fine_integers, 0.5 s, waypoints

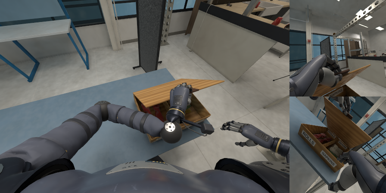R 250 -453 183, 21 16 -97, 78 57 26, 79, tips 15 0 124, 21 94 125, 4 94 125, -12 94 122, -28 95 107. L 398 -207 364, 58 -62 -52, -73 -11 -68, 4, tips 15 -38 123, 21 -56 124, 4 -57 124, -13 -57 122, -27 -56 109. Base. Head 0 54. Camera 121 1 716, 58 0 -81, 0 -100 0
25049,-45293,18283,13541,26852,3563,7905,1469,-21,12450,2145,9365,12540,376,9403,12536,-1239,9445,12151,-2784,9547,10684,39820,-20740,36381,-17434,20625,-15128,382,1524,-3759,12345,2060,-5596,12393,377,-5685,12428,-1275,-5662,12209,-2746,-5575,10912,0,0,0,-5,9478

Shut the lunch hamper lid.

25154,-45347,18218,13549,26865,3562,7914,1477,-11,12453,2138,9298,12535,382,9363,12536,-1257,9511,12149,-2738,9512,10638,39769,-21076,35461,-17188,20648,-14995,0,1646,-5151,11841,2058,-5032,12221,418,-5520,12327,-1261,-5538,12176,-2742,-5571,10913,1,0,0,-16,9476
